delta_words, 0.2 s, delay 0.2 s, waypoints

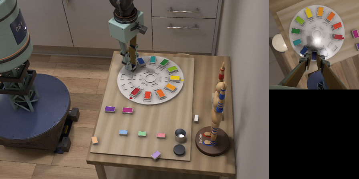R -86 1072 1102, 0 100 0, -61 0 -79, 23. Camera 1129, -5 75 66, 100 6 0

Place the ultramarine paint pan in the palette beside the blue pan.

R right 1 down 1 tipaway 0 close 6
